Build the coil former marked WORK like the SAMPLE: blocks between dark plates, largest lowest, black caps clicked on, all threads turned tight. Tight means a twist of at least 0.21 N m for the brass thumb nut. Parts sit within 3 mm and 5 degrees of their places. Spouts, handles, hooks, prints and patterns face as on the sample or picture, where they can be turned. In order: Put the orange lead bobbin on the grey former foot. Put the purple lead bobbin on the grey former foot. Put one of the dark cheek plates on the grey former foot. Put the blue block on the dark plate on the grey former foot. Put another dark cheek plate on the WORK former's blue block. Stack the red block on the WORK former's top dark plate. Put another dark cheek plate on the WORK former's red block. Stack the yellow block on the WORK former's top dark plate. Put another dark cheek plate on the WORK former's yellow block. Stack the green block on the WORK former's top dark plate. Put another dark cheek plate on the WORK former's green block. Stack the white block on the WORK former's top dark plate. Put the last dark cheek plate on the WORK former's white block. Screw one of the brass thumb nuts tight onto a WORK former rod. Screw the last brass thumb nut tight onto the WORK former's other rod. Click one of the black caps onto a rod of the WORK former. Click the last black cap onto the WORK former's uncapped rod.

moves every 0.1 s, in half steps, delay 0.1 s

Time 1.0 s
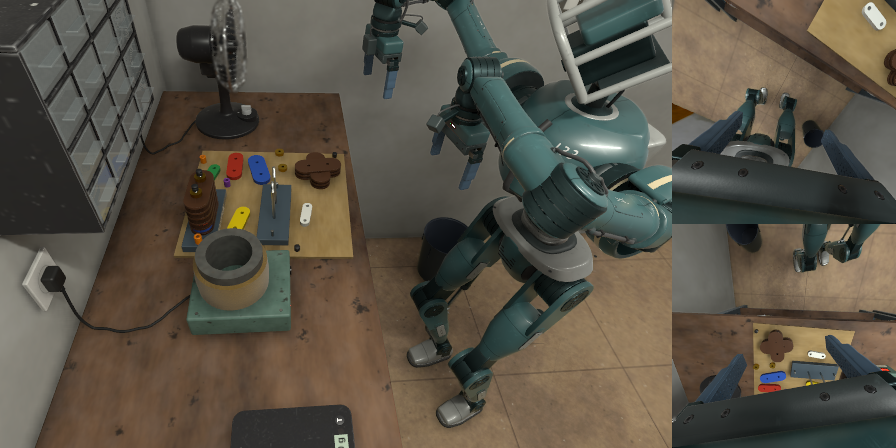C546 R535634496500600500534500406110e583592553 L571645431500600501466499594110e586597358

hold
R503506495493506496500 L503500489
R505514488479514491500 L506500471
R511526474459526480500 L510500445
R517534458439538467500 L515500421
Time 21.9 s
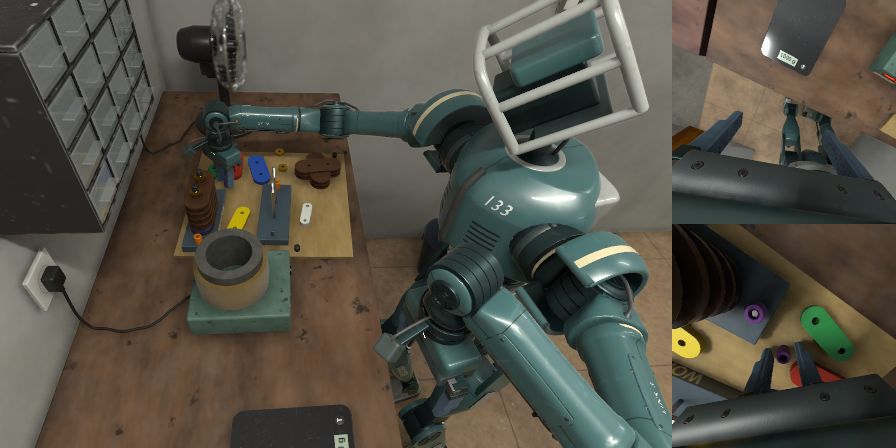C546 R437709483500600500427500569030e511658493 L540645317500600500470500595110e589618268

hold
hold
R500500500
hold
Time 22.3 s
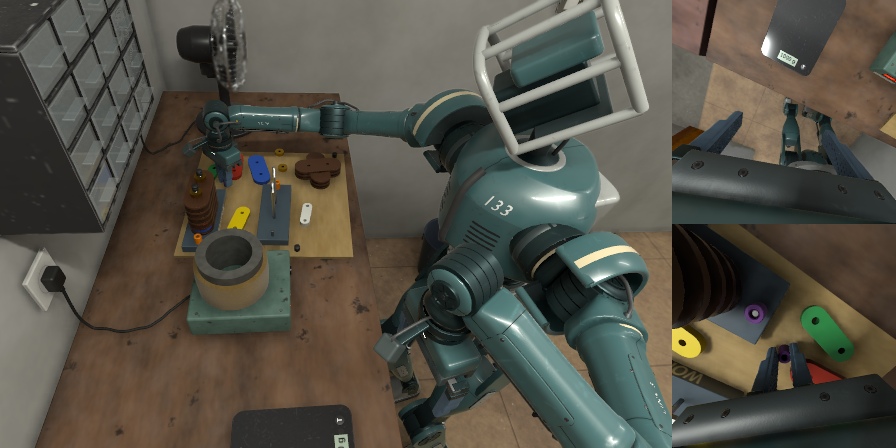C546 R437709483500600500427500569016e511658493 L540645317500600500470500595110e589618268

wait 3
R503484497
R509466489
R526448470
R541438452
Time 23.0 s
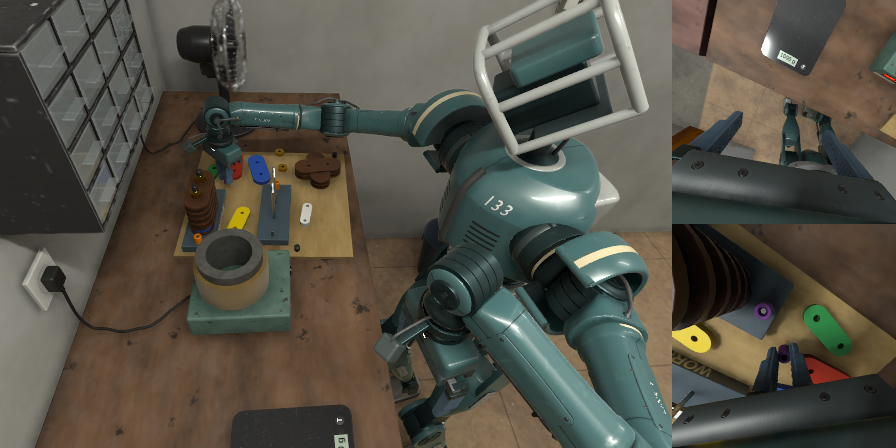C546 R441700478499600500427500569016e512657495 L540645317500600500470500595110e589618268

R548432442
R551428439e505474521
R551428439e502454525
R552428440e498450520
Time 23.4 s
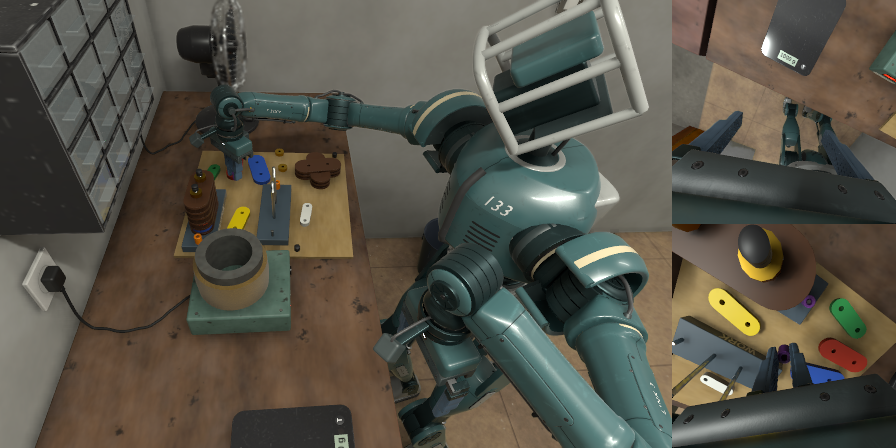C546 R451685465499600500427499569016e514652500 L540645317500600500470500595110e589618268

R554430440499500498500e496450512
R553430438e491448505
R552432436e490446501
R554442433e488448496
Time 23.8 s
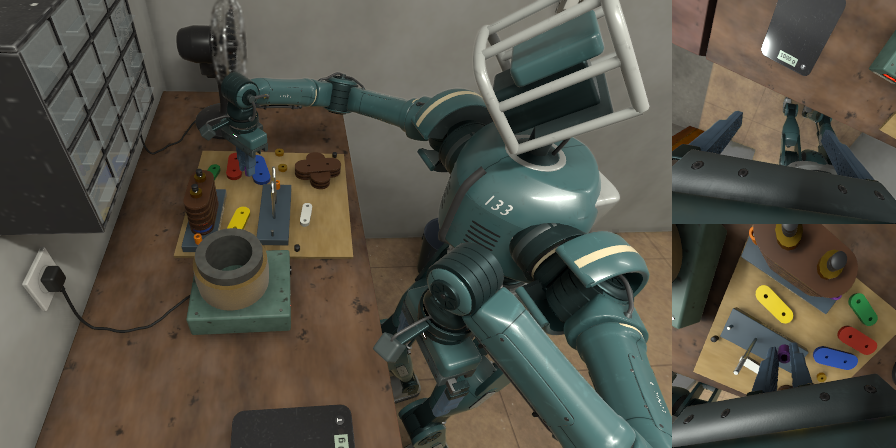C546 R461672453499600500427500569016e513641502 L540645317500600500470500595110e589618268

R557476430e489458493
R557514430500500500500e494480496
R547554440e496506495
R537580452499500498500
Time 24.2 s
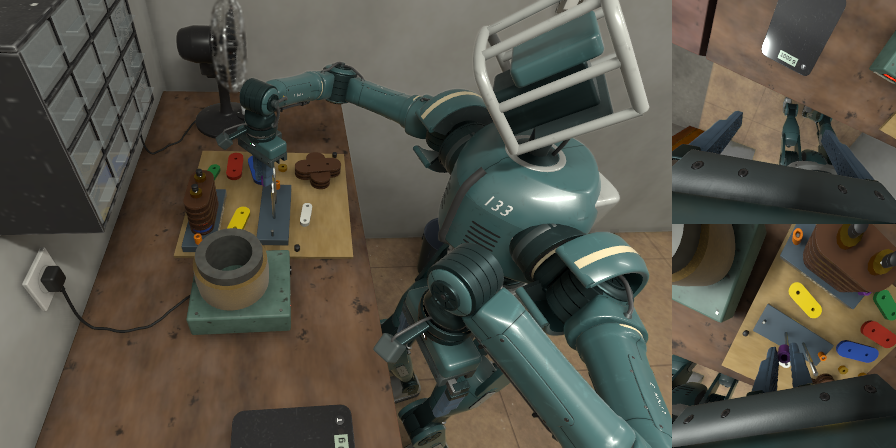C546 R472673439499600500427499569016e511636501 L540645317500600500470500595110e589618268

R531592460
R526588466
R521570474
R513546483
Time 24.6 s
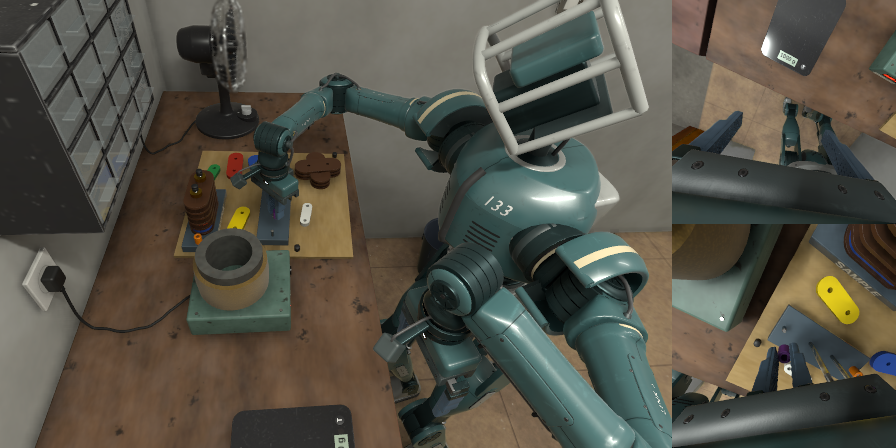C546 R478691432500600500427500569016e511643499 L540645317500600500470500595110e589618268

R506522492
R501508497
hold
hold
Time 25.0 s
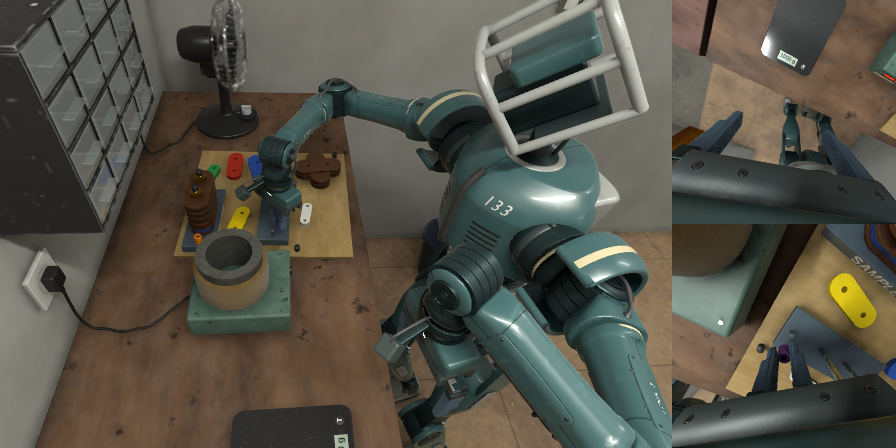C546 R479694431500600500427500569016e511645499 L540645317500600500470500595110e589618268

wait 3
R489510504
R477522506
R479526505
R487522504
R494520502
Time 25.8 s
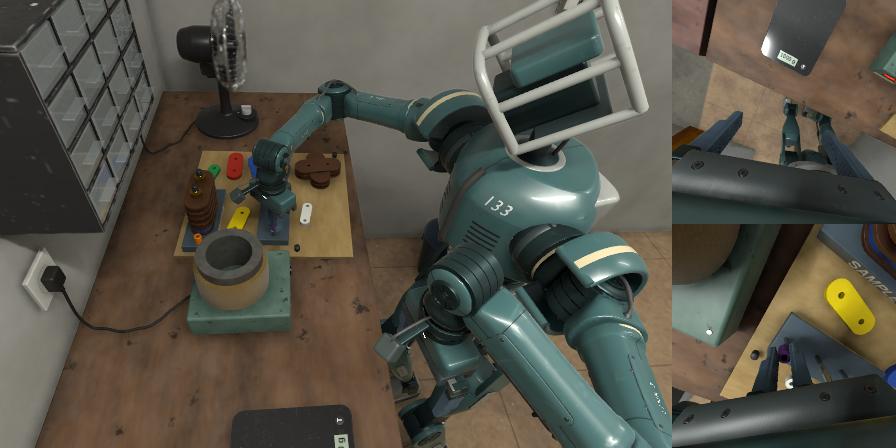C546 R475698432500600500427500569016e511646498 L540645317500600500470499595110e589618268

R496524501
R496526501
hold
hold
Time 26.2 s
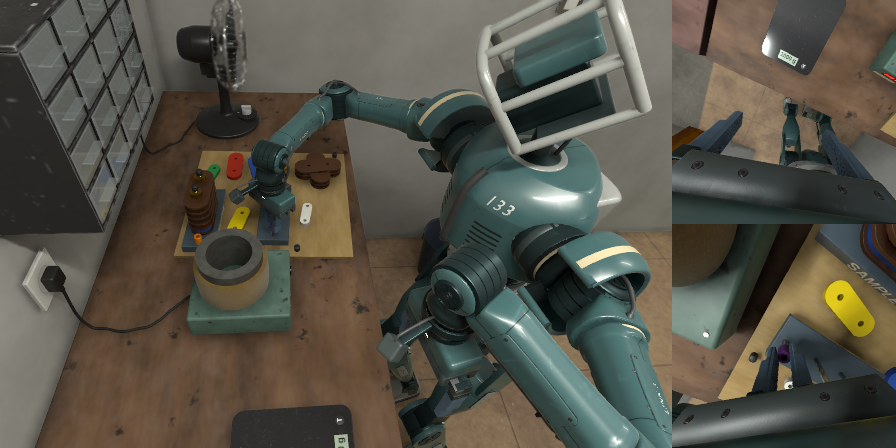C546 R475698432500600500427500569016e511646498 L541645317500600501470499596110e589618268

R498528501502516499500
R498530501500528500500
R498530501500508500500
R498530501499482498500
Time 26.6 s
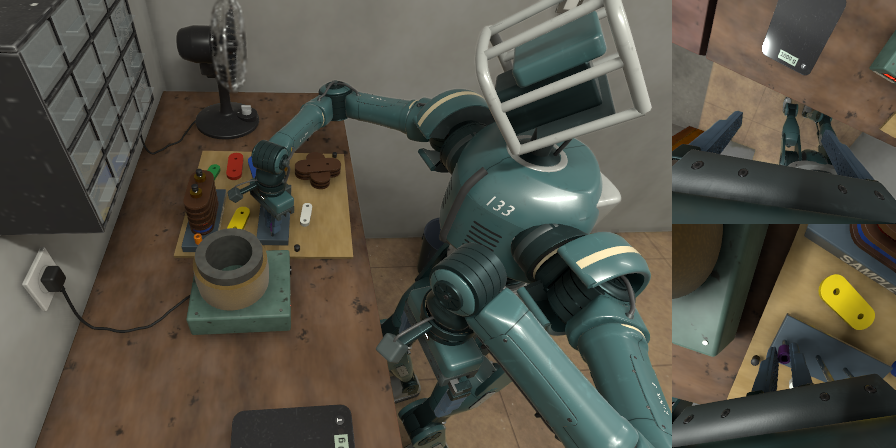C546 R475698432499600500432500574017e511646498 L541645317500600501470499595110e589618268

R499530503501480497500
hold
hold
R498516501
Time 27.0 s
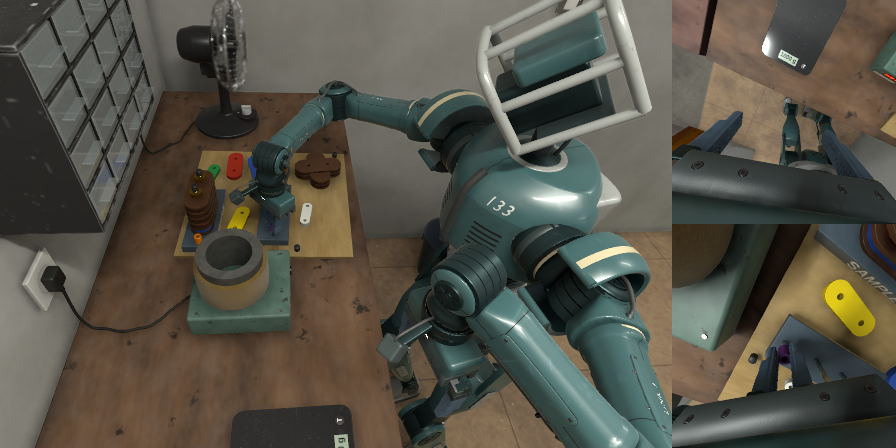C546 R475699432499600500428500569016e511646498 L541645317500600501470499595110e589618268

R498504501
R506494494
R514482485
R522476478
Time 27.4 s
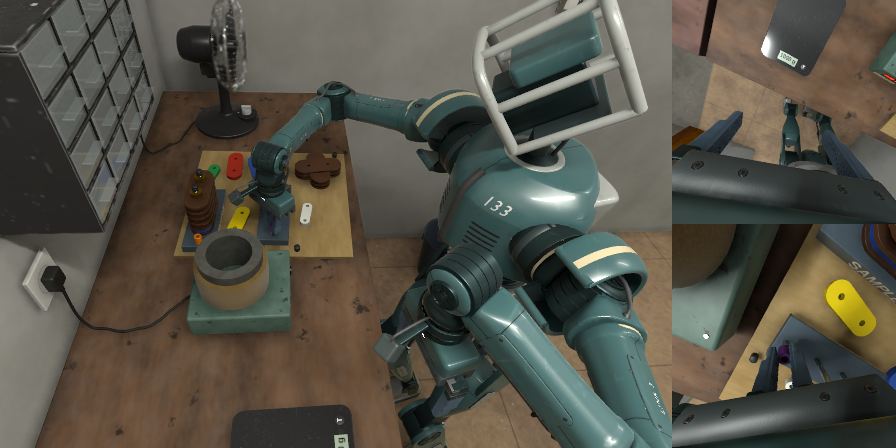C546 R476697430500600500428500569016e510646497 L540645317500600500470500595110e589618268

R525482479
R515490487
hold
R500500500
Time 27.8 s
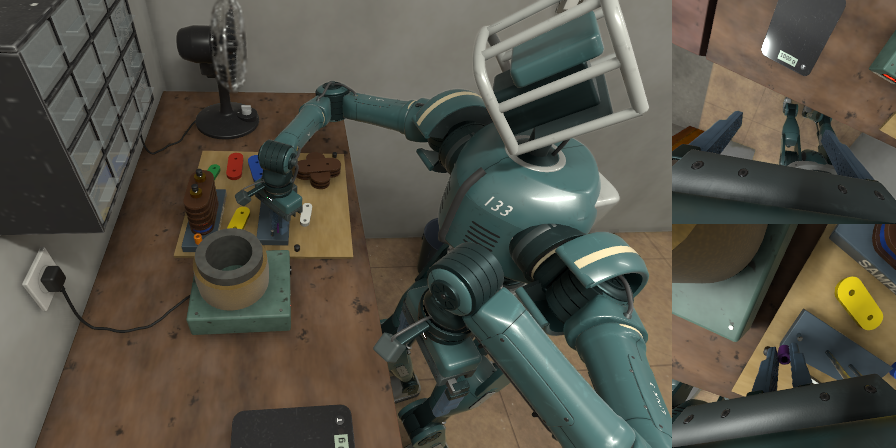C546 R480694427500600500428500569016e509645496 L540645317500600500470500595110e589618268

hold
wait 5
R492506507
R484512514
R477518518
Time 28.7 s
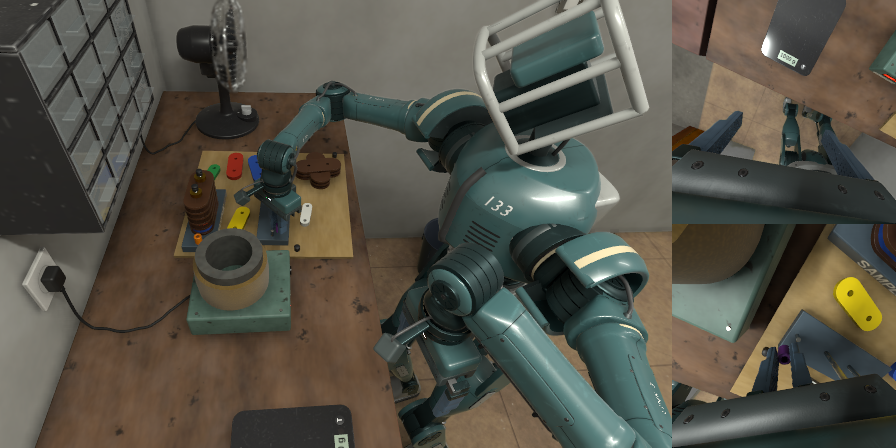C546 R478696429500600500428500569016e510646497 L540645317500600501470499595110e589618268

R475520519
R483520512
R495516504
R500514500
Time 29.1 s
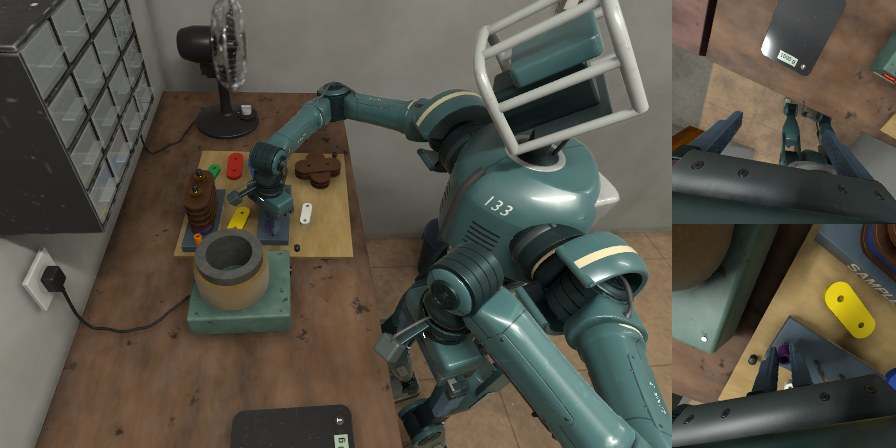C546 R474699431500600500428500569016e510647497 L540645317500600500470499595110e589618268

R501516502
hold
hold
R503502501
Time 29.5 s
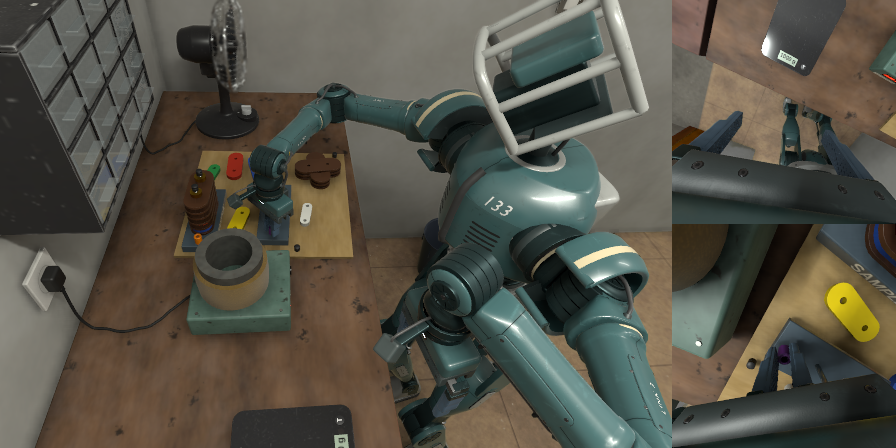C546 R474701431500600500428500569016e510647497 L540645317500600501470499595110e589618268

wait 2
R503508501
R503514501
R503516501
R503514501502500499514
hold
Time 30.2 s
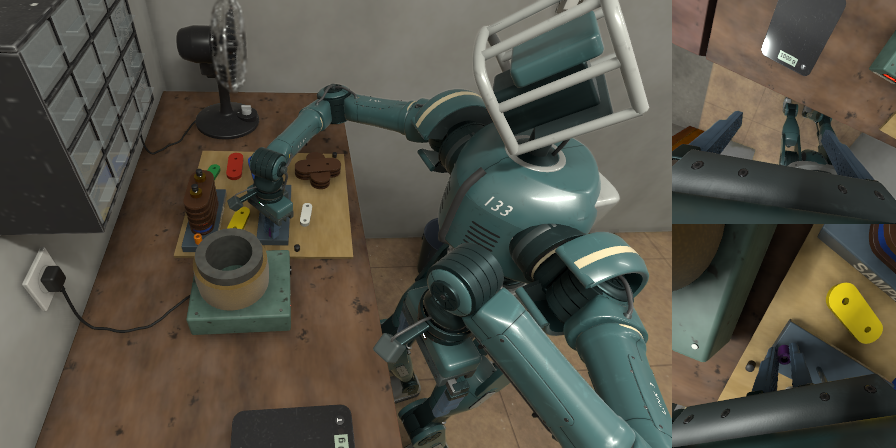C546 R474703431500600500428500569016e510648497 L540645317500600501470499595110e589618268

hold
hold
R500500500
hold
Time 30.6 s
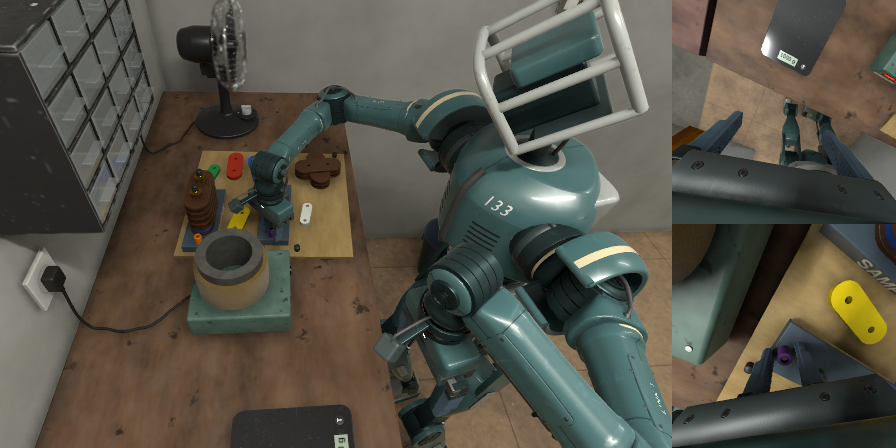C546 R475704431500600501428499569030e511648497 L540645317500600500470500595110e589618268

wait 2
R500480500
R500460500
R500452500498502501500
R500452500497506503540
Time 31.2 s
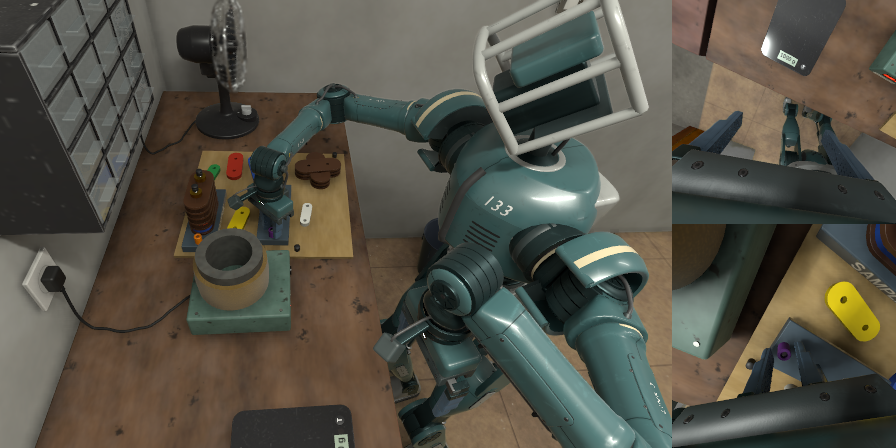C546 R474698431500600500428500570030e510646497 L540645317500600500470500595110e589618268

R499432498496510508540e501472510
R499410498495512510539e498460507
R501396502493514511500e501462508
R504398511493516511500e507466515
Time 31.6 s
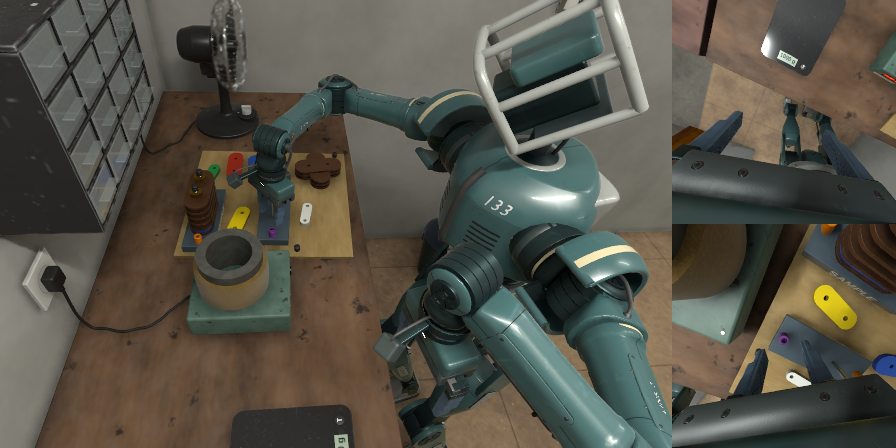C546 R474683431494600497434498575055e510639499 L540645317500600500470500595110e589618268

R515418537492520513500
R528448564491522516500
R538488582491520516500
R542522587494518513500
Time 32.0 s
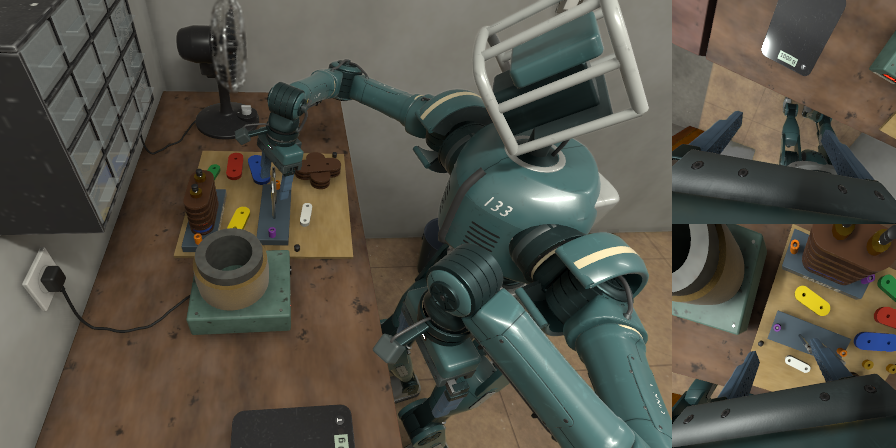C546 R479668443481598492447496585072e522635512 L540645317500600501470499595110e589618268

R542538587493516511500
R542542587492514509500
R543542589492514509500
R543542589495514510500
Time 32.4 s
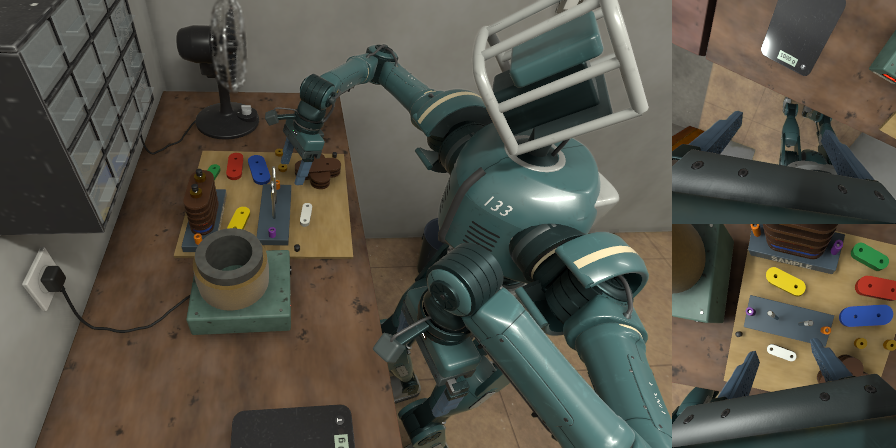C546 R487675460473596490456497590072e550629527 L540645317500600501470499595110e589618268

R543542589495516510500
R542542587493516511500e635456505
R540542588493516511500e627462495
R540544588493514511500e613470485
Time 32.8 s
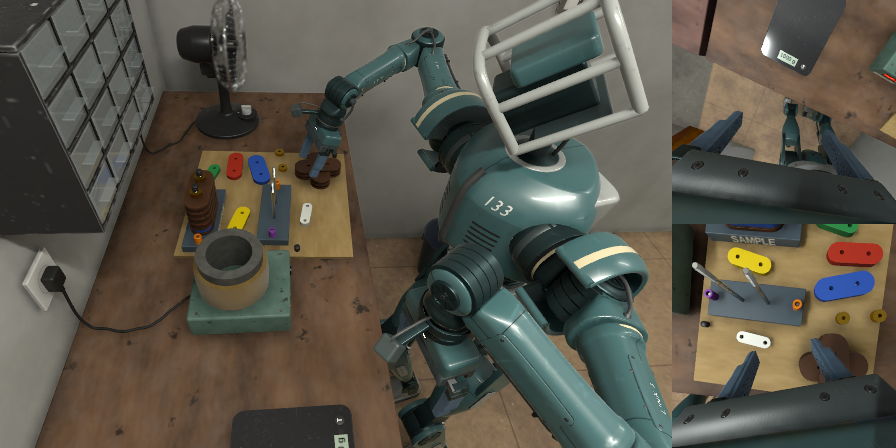C546 R497685482463592490468498595072e579619529 L540645317500600501470499595110e589618268

R539544586493514511500e596476478
R537542578493514511500e579484478
R529532562496512508500
R518522542497508505500
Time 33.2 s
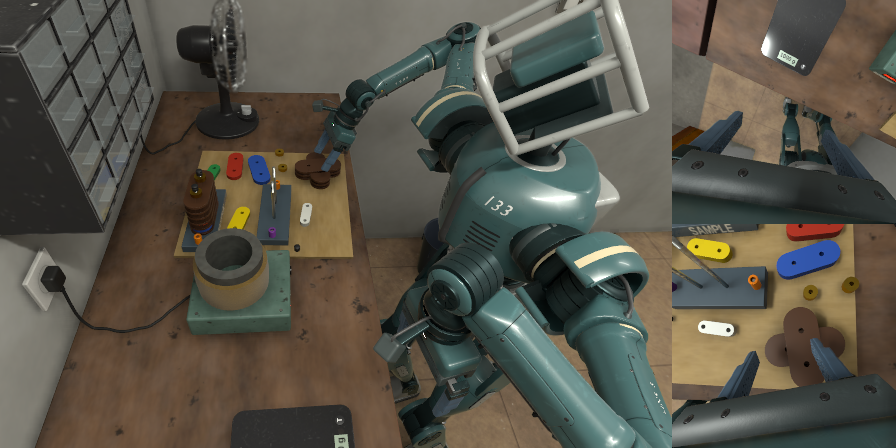C546 R505693497456589490477500597072e596615524 L540645317500600501470499595110e589618268

R509512520
R503504508
hold
hold
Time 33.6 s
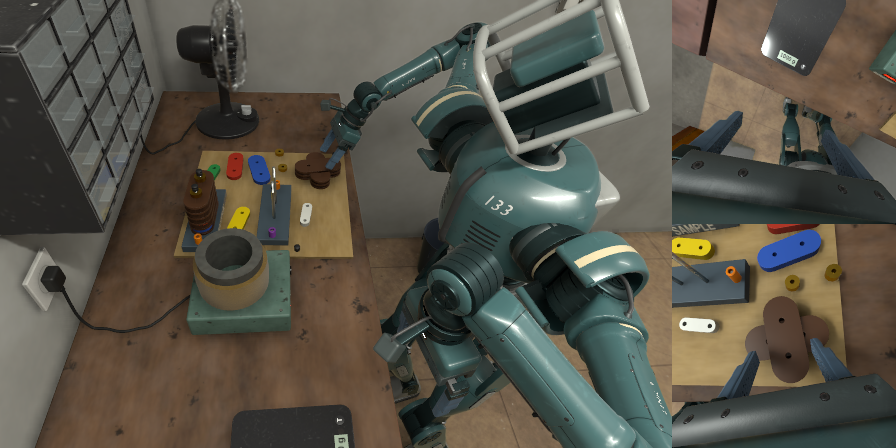C546 R507695501454588490479500598072e598615524 L540645317500600500470500595110e589618268

hold
R501512504500502500500
R504522505
R504526505
R503524503
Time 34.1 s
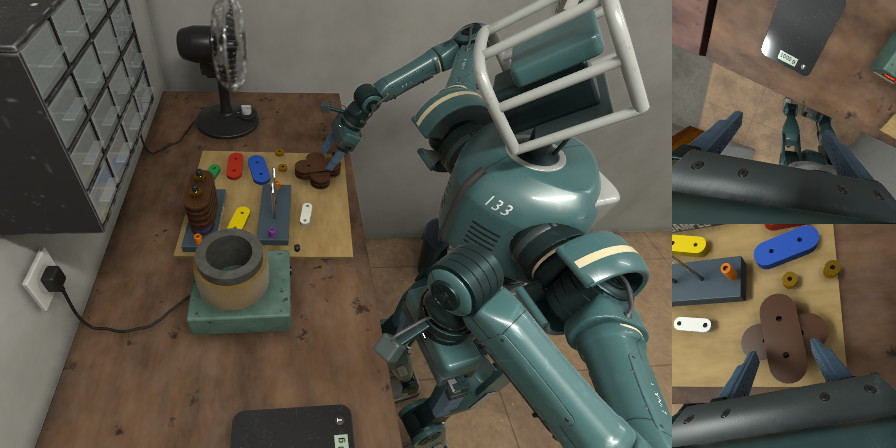C546 R507698502454588490480500598072e597615524 L540645317500600500470500595110e589618268

hold
R500504500
hold
R500500500500500500460
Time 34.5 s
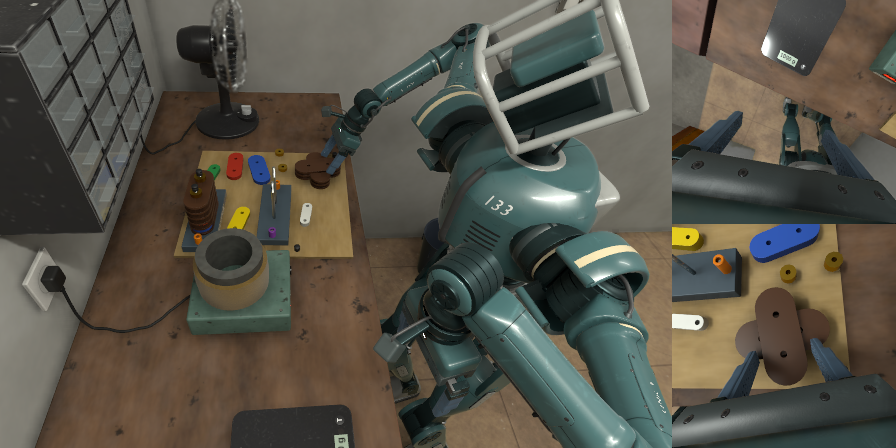C546 R507701502454588490480500598072e596616524 L540645317500600500470500595110e589618268

R500500500500500500460
R500500500500502500460
R500500500500502500460
R500500500500500500490
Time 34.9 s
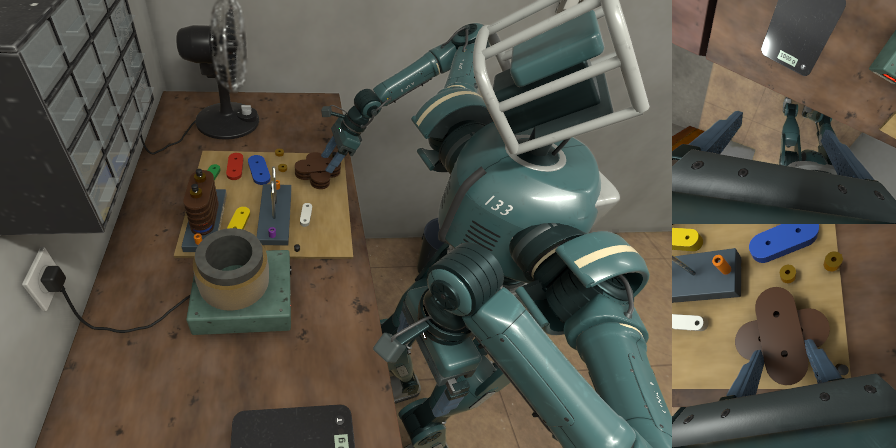C546 R507701502454588491481500598057e596616524 L540645317500600500470500595110e589618268

R500500500500498500490
R500500500500500500490
hold
hold
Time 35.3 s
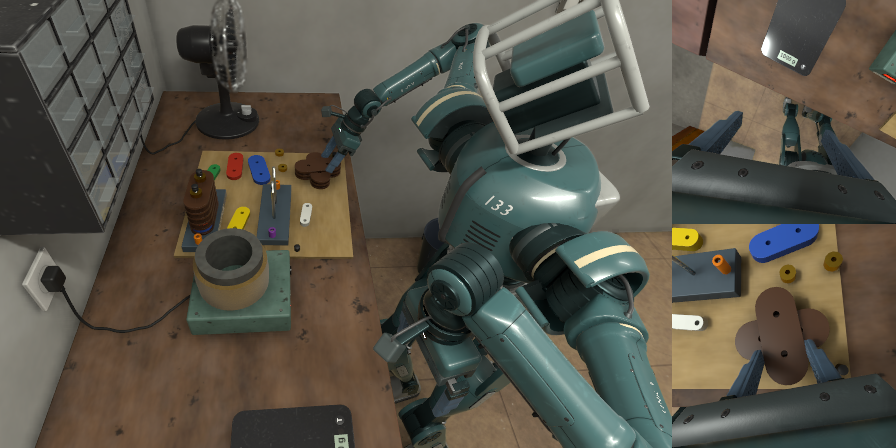C546 R507701502454588491480500598057e596616524 L540645317500600500470500595110e589618268

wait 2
R500482500500502500500
R500460500500506500500
R501438502500518500500
R501422504500530500500e533492485
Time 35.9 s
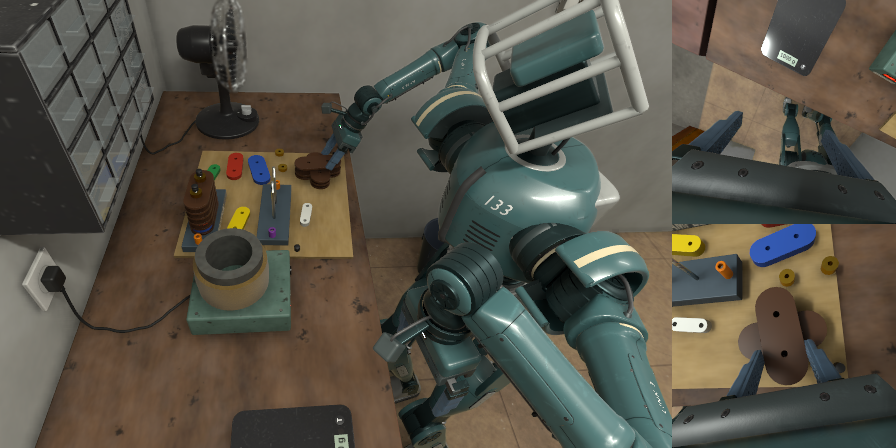C546 R507693502454588494487500599057e599614523 L540645317500600500470500595110e589618268

R500412506500536500500e529494486
R499410504500538500500e520490489
R498416501500538500500
R495422497500536500500
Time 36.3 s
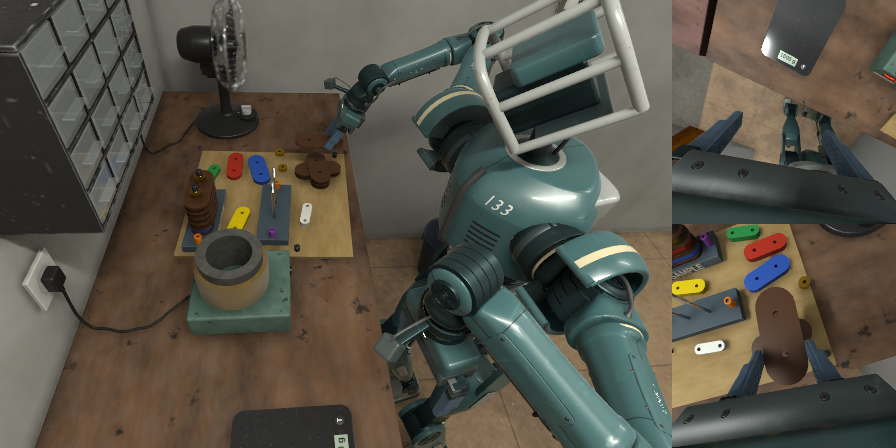C546 R507674503454588507514500599057e604612520 L540645317500600500470500595110e589618268

R488432489500536500500
R482444479500538500500
R474458467500538500500
R465470459500536500500
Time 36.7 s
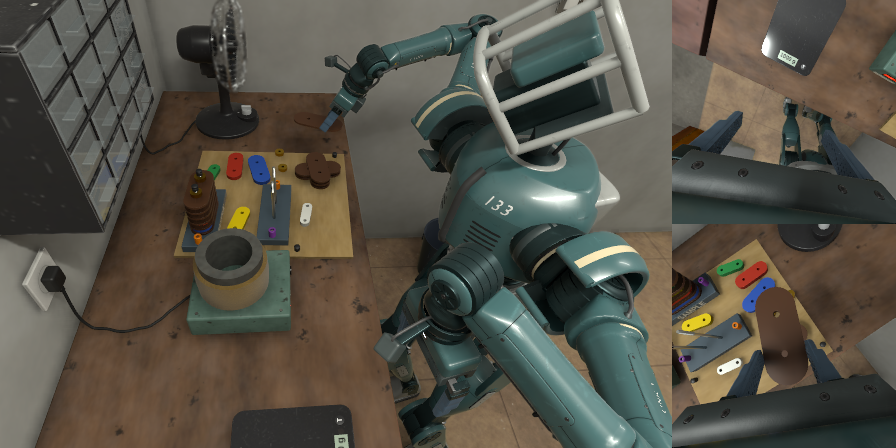C546 R504662500457588518538500593057e593608523 L540645317500600500470500595110e589618268

R457482449500536500500
R453492442501536502500e348538524
R456498445501532502500e350556512
R461500452501528502500e363572500
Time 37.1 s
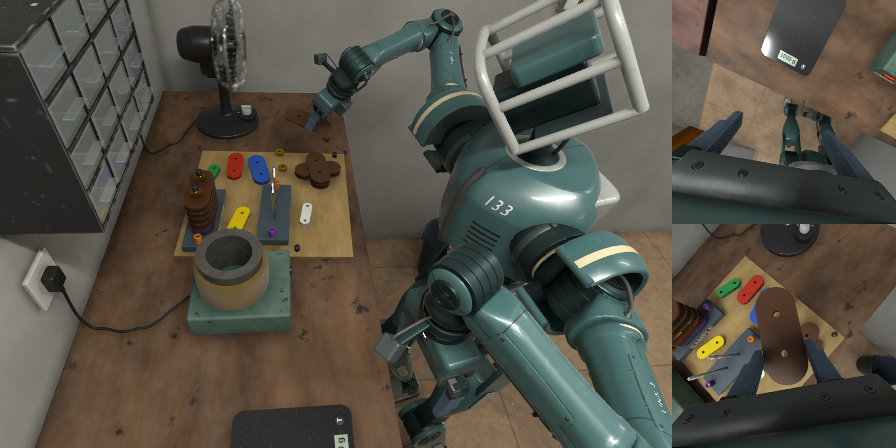C546 R495659488463588529561500580057e563615528 L540645317500600500470500595110e589618268

R466500456500524500500
R477502470500518500500
R486502484500510500500
R492500488501506502500e468524487 Le500502500
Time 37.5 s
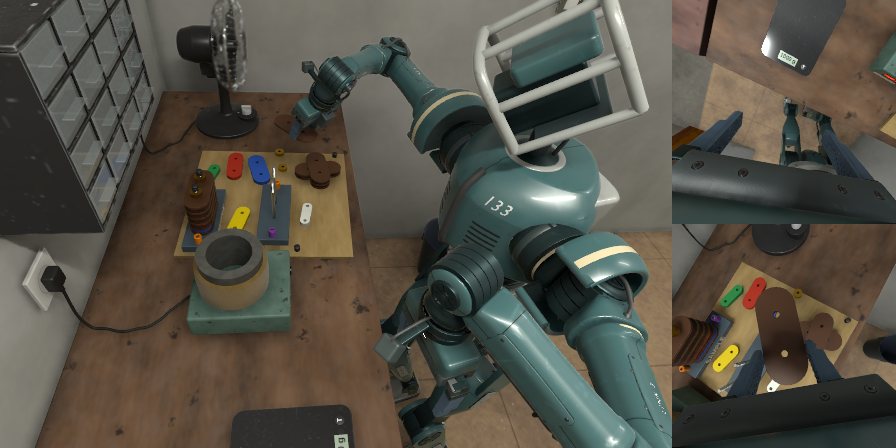C546 R489660480468588534573500568057e542632524 L540645317500600500470500595110e589618268

R493498485500506500500e475506489 Le502502499
R491500486500506500500e480494492 Le500502500
R492500488500504500500e485488492 Le500502500
R492500490500504500500e487486494 Le502500499
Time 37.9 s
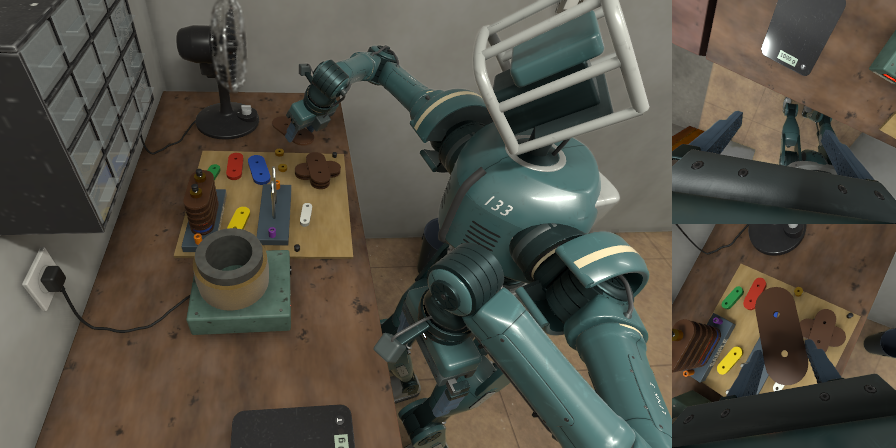C546 R487660477469588536576500565057e538632522 L540645317500600501470499595110e589618268

R492500490500506500500e487488492
R492500490500506500500e485488492 Le503496501
R492500490500506500500e485490492
R492498490500506500500e486490490
